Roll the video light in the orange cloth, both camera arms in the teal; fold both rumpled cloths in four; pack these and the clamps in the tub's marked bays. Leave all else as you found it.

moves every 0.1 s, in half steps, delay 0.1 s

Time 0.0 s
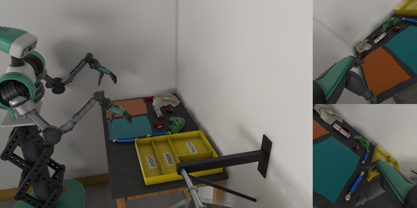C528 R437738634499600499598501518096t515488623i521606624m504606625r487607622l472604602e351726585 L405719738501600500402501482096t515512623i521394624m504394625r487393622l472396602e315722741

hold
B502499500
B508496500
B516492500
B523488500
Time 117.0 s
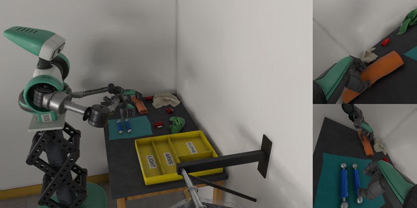C528 R444751669500600500541500591045t515517624i521577625m504577625r488577621l473580609e423686564 L456761742541591511412542477037t515471624i521419625m504420626r487425622l473442609e332731721

Lt500497500i500501500m500501500r500501500l500505500
Lt500497500i500501500l500505500
Lt500497500i500501500l500505500
Lt500497500i500501500m500501500l500504500
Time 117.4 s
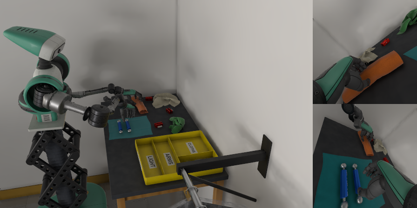C528 R444751669500600500541500591045t515517624i521577625m504577625r488577621l473580609e423686564 L456761742541591511412542477034t515467624i521418625m504419626r487424622l473448609e332731721

Lt500497500i500501500r500501500
Lt500497500i500501500
Lt500496500i500501500m500501500
Li500501500r500501500
Lt500496500i500501500m500501500
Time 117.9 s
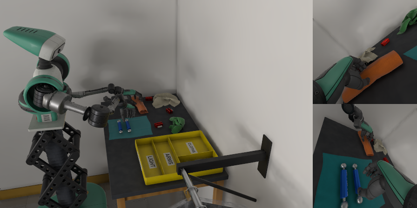C528 R444751669500600500541500591045t515517624i521577625m504577625r488577621l473580609e423686564 L456761742541591511412542477032t515464625i521416625m504417626r487423622l473451609e332731721

Lt500495500i500501500
Lt500495499i500501500m500501499
Lt500493499i500501500m500501500r500501500
Lt499492499m500501500
Lt500494498i500502500r500500499l497486502
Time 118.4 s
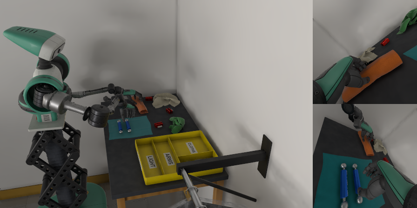C528 R444751669500600500541500591045t515517624i521577625m504577625r488577621l473580609e423686564 L456761742540591511412542477031t516461625i521415625m504416625r487422622l473451609e332731721

Lt500489496i500506500m501504500l500468500
Lt501485493i500509500m501506499r500502499
Lt500498499i500501500m500501500r500499500l500489499
Lt500496498i500504500m500502499l501494499
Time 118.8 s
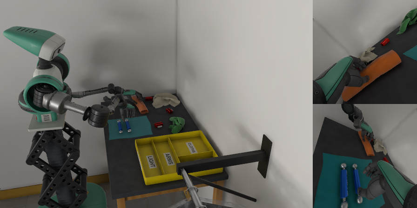C528 R444751669500600500541500591045t515517624i521577625m504577625r488577621l473580609e423686564 L456761742540591511412542477027t515456624i521414625m504414625r487420621l472424610e332731721

Lt501491497i500507500m500503500
Lt501489496i500509500m500505500
hold
hold
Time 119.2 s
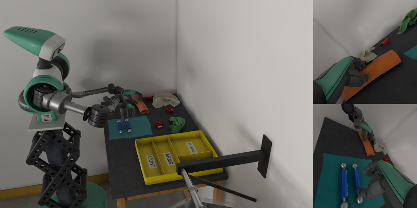C528 R444751669500600500541500591045t515517624i521577625m504577625r488577621l473580609e423686564 L456761742540591511412542477024t516453623i521413625m504414625r487419621l473418610e332731721

hold
L506510501496500511500
L508506501494502519500
L512504503492502526500
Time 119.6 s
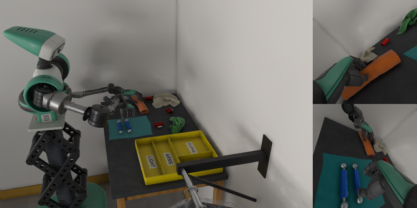C528 R444751669500600500541500591045t515517624i521577625m504577625r488577621l473580609e423686564 L456761742540591511412542477023t516452622i521414625m504414625r487419621l473418609e332731721

L516502505490504530500
L518500504490504533500
L518500504492504533500r500501500
L518498504492504533500
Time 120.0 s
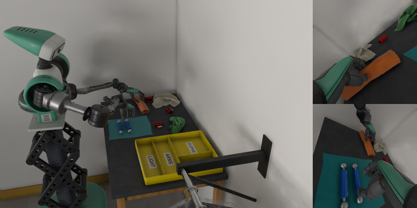C528 R444751669500600500541500591045t515517624i521577625m504577625r488577621l473580609e423686564 L459760743522597505405523477021t515451622i521414625m504415626r487419621l473418609e341727727

L520498503492506533500t501493497r500501500
L520498503492506533500i500508500
L521498504492504533500m500503499r500501500l500501500
L522500503491504532500
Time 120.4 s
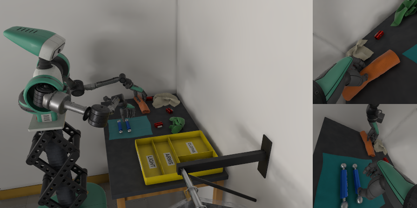C528 R444751669500600500541500591045t515517624i521577625m504577625r488577621l473580609e423686564 L462759744501600500402501479019t516451622i521416625m504417625r487420621l473418609e355722730

L521500502491504532500t501492497
L521502502494506532500i500507500r500501500
L521504502494506532500
L521506502494506532500
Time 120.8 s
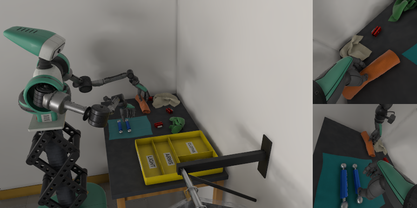C528 R444751669500600500541500591045t515517624i521577625m504577625r488577621l473580609e423686564 L465758745480598496404480482018t515451622i521417625m504418625r487421622l473419609e369715730

L520506500494504532500
L519508498496504531500t501494498i500506499
L519510498495504526500t501500500i500503499m500499500
L516510498494504522500t501499500i500502500
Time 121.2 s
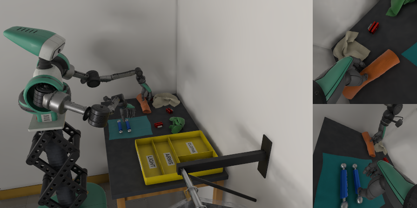C528 R444751669500600500541500591045t515517624i521577625m504577625r488577621l473580609e423686564 L469757746460591494410460486017t514450622i521418626m504419625r487421622l473419609e386703726

L508508497496504518500t502498499i500502500m500500501
L498506497t502495498i500503500m500501500
Lt502494498i500504500
L496504501t502494498i500505500m500501500
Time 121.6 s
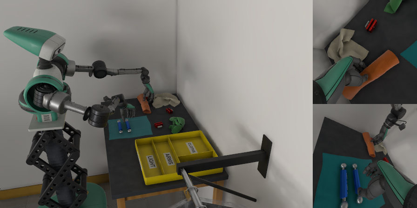C528 R445751669500600500542500591045t515517624i521577625m504577625r488577621l473580609e423686564 L471758745449586492415449488018t514452622i521418625m504418625r487421622l473419609e399684718

Lt502493498m500501500e503500500
Lt502492497i500506500m500502500
Lt502491497
Lt502493497
